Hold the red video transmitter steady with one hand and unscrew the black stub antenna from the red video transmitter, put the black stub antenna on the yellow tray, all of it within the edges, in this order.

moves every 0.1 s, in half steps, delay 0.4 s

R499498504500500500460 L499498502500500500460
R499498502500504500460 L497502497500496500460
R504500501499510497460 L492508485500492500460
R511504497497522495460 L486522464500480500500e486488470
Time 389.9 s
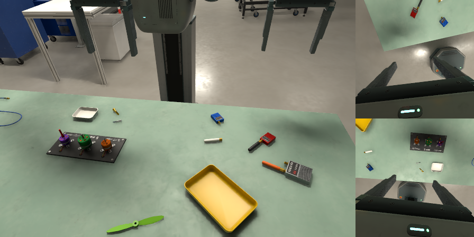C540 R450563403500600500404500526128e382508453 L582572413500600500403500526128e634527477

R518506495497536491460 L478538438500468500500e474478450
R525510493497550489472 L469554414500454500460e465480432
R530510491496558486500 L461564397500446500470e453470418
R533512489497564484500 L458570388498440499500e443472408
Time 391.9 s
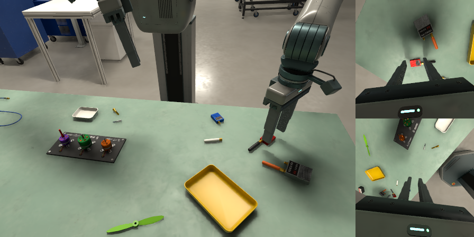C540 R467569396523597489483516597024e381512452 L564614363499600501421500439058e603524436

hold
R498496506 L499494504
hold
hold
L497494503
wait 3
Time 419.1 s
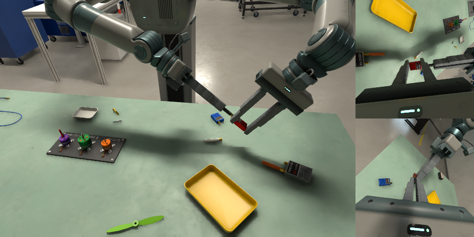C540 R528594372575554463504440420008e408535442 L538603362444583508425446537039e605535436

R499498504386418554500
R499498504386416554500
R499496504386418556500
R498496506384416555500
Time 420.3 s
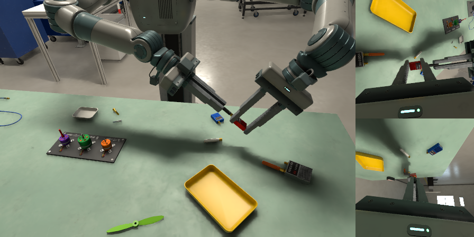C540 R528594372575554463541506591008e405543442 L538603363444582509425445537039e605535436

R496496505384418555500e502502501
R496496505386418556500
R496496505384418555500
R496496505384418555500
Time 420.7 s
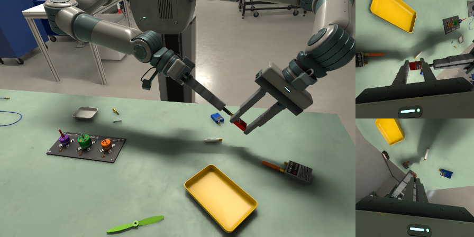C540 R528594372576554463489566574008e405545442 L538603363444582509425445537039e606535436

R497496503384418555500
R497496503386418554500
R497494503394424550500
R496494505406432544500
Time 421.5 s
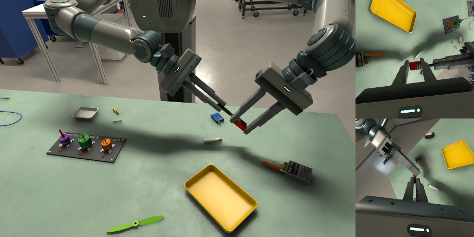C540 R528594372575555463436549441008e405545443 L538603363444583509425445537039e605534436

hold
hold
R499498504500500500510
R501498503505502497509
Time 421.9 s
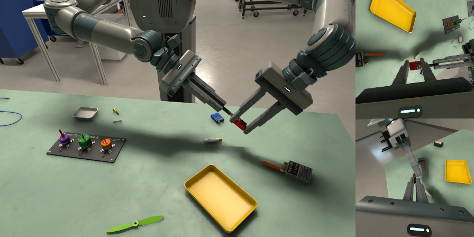C540 R528594373575555463440533427008e405544443 L538603363444582509425445537039e605534436

R501498503528518486500
R499498502553538473500
R499498504580560460500
R499496504597572453500
R499498504609578449500
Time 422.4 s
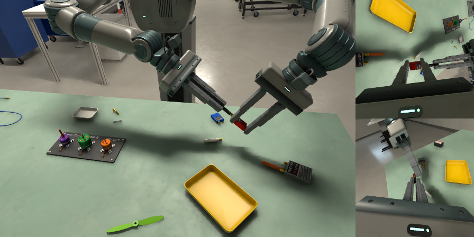C540 R528594372575555464439537430008e405545443 L538603363444583509425445537039e605534436

R499498504614582446500
R499498504614582444500e504504499
R499496504614584444500
R499496504614582444500
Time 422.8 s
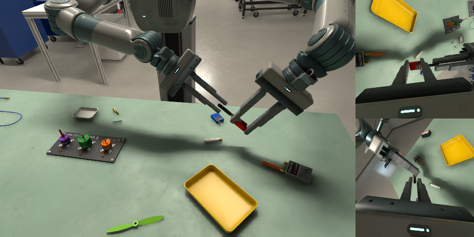C540 R528594372575554463436575480017e405545443 L538603362444583509425446537039e605534436

R499498504614582446500
R499498504614582446500
R499498504614584446500
R499498504614584444500
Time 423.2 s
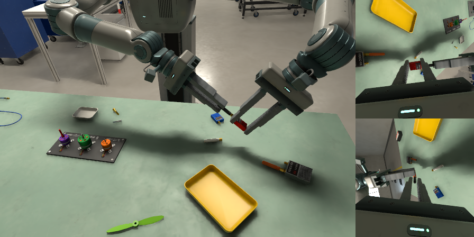C540 R528594372575554463470579554017e405545443 L538603362444583508425446537039e605534436

R499496504614584444500
R499496504614584444500
R499496504614582444500e504510501
R499498504614582444500
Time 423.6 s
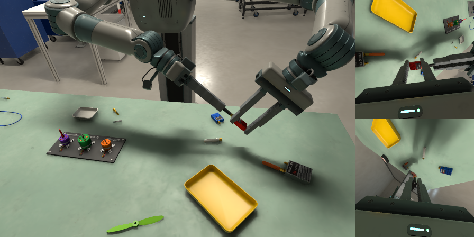C540 R528594372575555463529522593017e405545443 L538603362444583509425445537039e605534436

R499498504614582444500
R499498504614584444500
R497498501616584447500
R499498504616584447500e504512501
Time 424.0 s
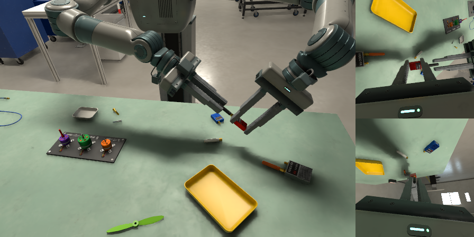C540 R528594372576554463561462570017e405546443 L538603362444583509425445537039e605534436

R499496504614582444500e504510499
R499496504614582444500
R499496502612582445500
R499498504606576450500
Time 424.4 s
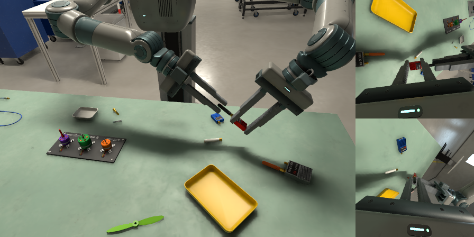C540 R528594372575555463559419501017e405548443 L538603362444583509425445537039e605534436

R499498504594568456500
R499498504564546470500
R499496504535526482500
hold
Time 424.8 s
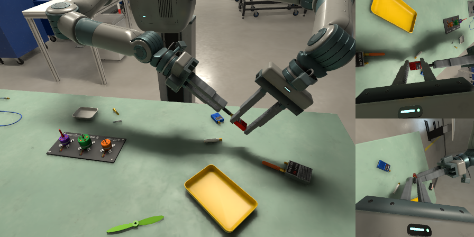C540 R528594372576554463518429433017e405549443 L538603362444583509425445537039e605534436

R499496504505504497483
hold
hold
hold
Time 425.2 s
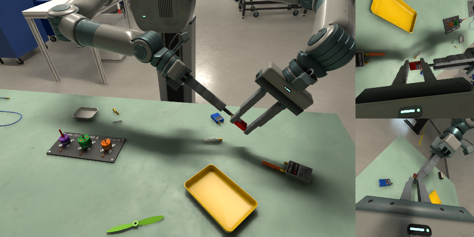C540 R528594372576554463494449414017e405550443 L538603362444583509425445537039e605534436

R497498503495496503500
R497498503473480512500
R497498503446462525500
R499498504419442537500
R499496504401430546500e505486497
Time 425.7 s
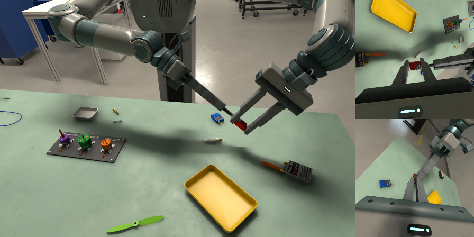C540 R528594372575554463494450414008e405550443 L538603362444583509425445537039e605534436

R497496503391422551500
R497496503386420554500
R497496503386418554500
R497496503384418555500
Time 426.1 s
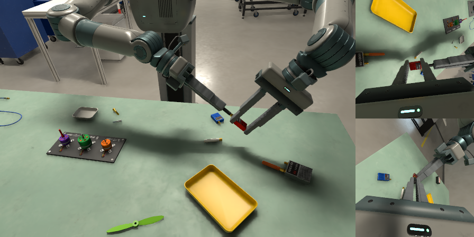C540 R528594372576554463519428433008e405549443 L538603362444583508425446537039e605534436

R497496503384418555500
R497496503384418555500
R497496503384418555500
R497496503386416554500
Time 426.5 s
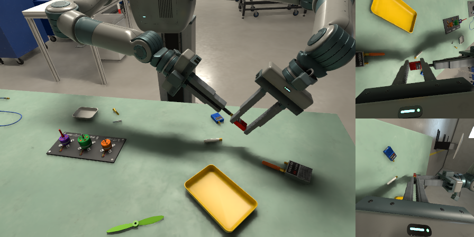C540 R528594372576554464559419501008e405547443 L538603362444583508425445537039e605534436

R497496503386416554500
R497496503386416554500e504494499
R498496506384418555500
R498496506384418555500
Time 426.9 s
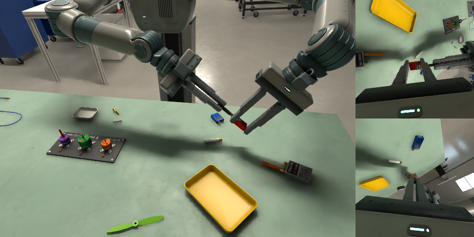C540 R528594372575554463561463570008e405546443 L538603362444583509425445537039e605534436

R498496506384418555500
R496496505386416554500
R496496505386416554500
R496496505386416556500
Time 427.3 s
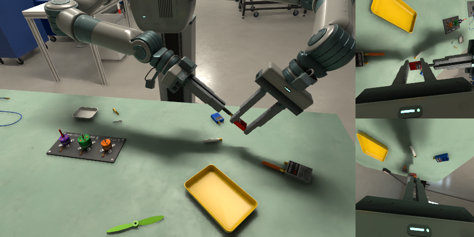C540 R528594372575554463523531592008e405545443 L538603362444582509425445536039e605534436

R496496505384416555500
R496496505384418555500
R496496505386418554500
R496496505386418554500
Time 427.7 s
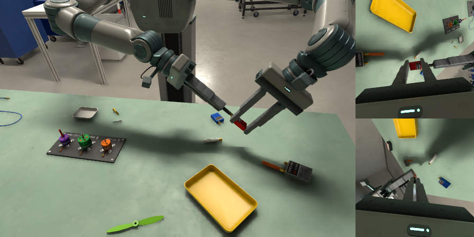C540 R528594372575554463464581546008e405545443 L538603363444582509425445536039e605534436

R496496505394424550500
R498496506406432545500
R499498504435454532500
hold
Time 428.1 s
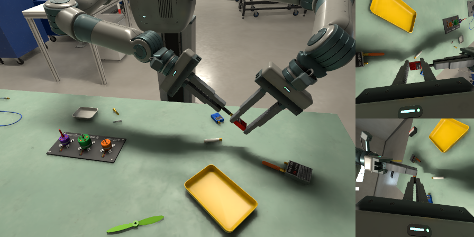C540 R527593372575554463436574480008e405545443 L538603363444583509425445537039e605534436

hold
hold
hold
R499496504
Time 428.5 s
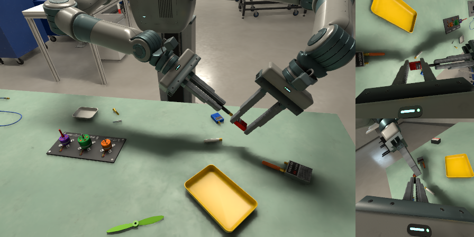C540 R527593373575554463439537430008e405545443 L538603362444583509425446537039e605534436

hold
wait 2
R499496504
hold
hold
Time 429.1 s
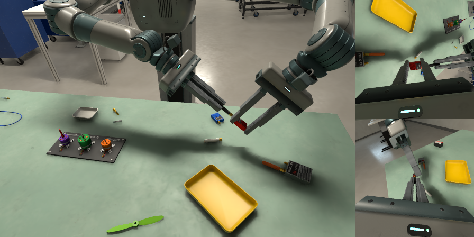C540 R527593373575555463440534428008e405545443 L538603362444583509425445537039e605534436

R491492508
R484488512
R474480515
R469476517e472482504
R472478516e473484504 L503498503501494496500
R477482514500498500500e480492504 L511500504505488491500
Re489500503 L524504503512474481500
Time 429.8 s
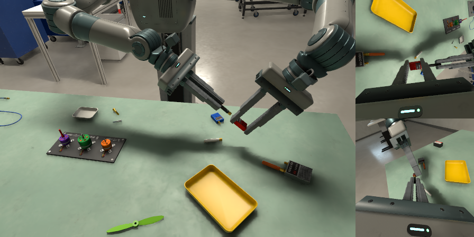C540 R525592374575555463440534428008e402543443 L538603362444583509425445537039e605534436

L537508503519462473500
L547512503524450466500
L554510502523442461500
L558510504522436459500e491466495
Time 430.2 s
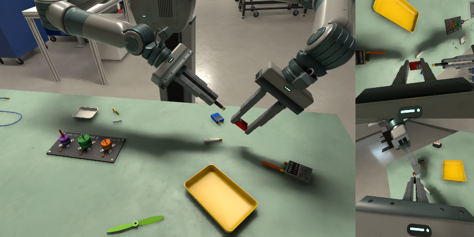C540 R522589375575555463440534427008e398540444 L539603363447585508420448531039e606533436

L559510506518434457500e489460494
L561510505516432457500e487464494
L561510505511430457500e486470491
R499498504 L562512503509430459500e484474491
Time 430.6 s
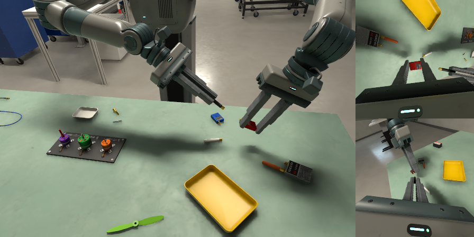C540 R522589375575555464440534427008e398540444 L548606363463593506407463499039e606529437

L558518504505432459500
L547540504502446467500
L530558503499462477500
L516560503
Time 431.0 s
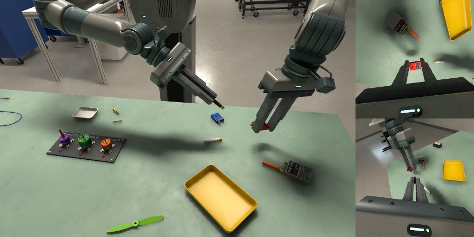C540 R522589375575555464440534427008e398540444 L557608363484599503409486461039e605523437

L508548502499490496500
L501528503
L499516502500498500516
hold
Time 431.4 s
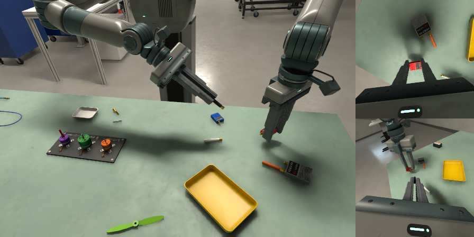C540 R521589375575555464440534427008e398540444 L564616363499600502420500440039e603524435

hold
hold
L499496504
L499486504
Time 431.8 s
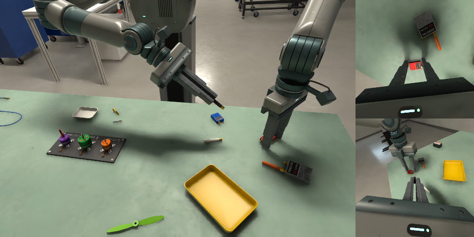C540 R522589376575555464440534427008e398540444 L564620363499600502421500438055e602526434

L499470504
L497444503
L489420503502498501500e490468497
L467404504512494502500e466460481
L441402508522488503500e439458462
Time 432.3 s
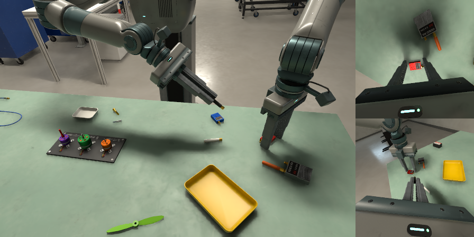C540 R521589375575555464440534427008e398540444 L564620363499600502421500438055e602525435

L417408511533484502500
L399416514537480501500
L392422516542478501500
L390424517542478499500
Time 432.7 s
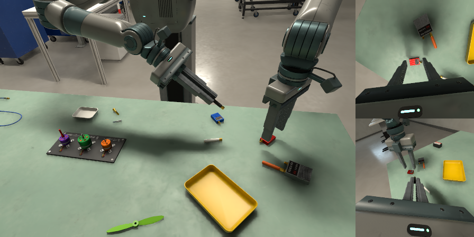C540 R522589376575555464440534427008e398540444 L562608363498600505422502437055e600519433

L390424517542480499500
L391428518540480498500e361504441
L405450522537484497500e378510455
L422474528528486496500
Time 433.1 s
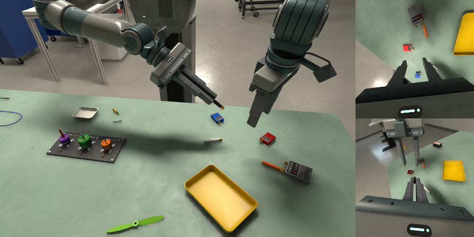C540 R521589375575555464440534427008e398540444 L547595365496597525430515430055e583516424

L451500528518492497500
L473512525
L488510517504498501500
hold
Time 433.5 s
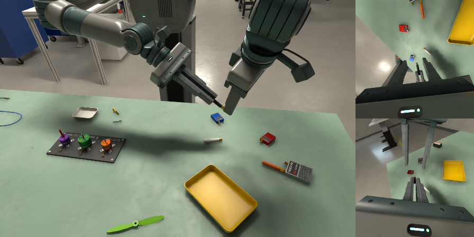C540 R521589375576555464440534427008e398540444 L530585367494589544438531428055e565516416

hold
L499500504
hold
hold
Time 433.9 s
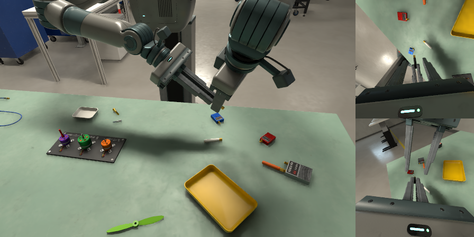C540 R522589375575555464440534427008e398540444 L526586371493587549440536429055e564517416

hold
hold
L498504508500500500467
L496510511
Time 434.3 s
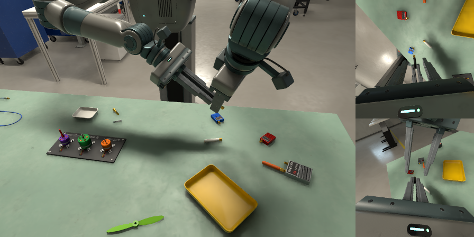C540 R521589375575555464440534427008e398540444 L526587371493587550440536429055e564517416

L496520520
L495526522
L495524522
L496518518
L496510511498500499500
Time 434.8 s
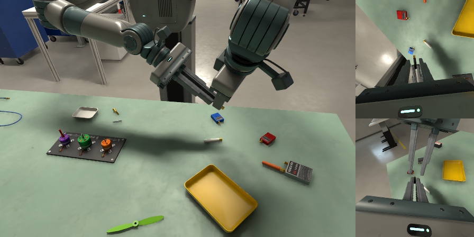C540 R521589375575555464440534427008e398540444 L525588372493586550440536429022e565518416

hold
hold
L499496504500500500478
hold
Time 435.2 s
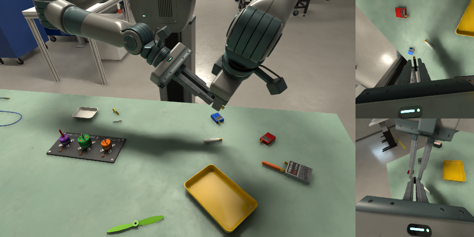C540 R522589375575555464440534427008e398540444 L525592374493587550440536429022e568519417

hold
hold
hold
hold
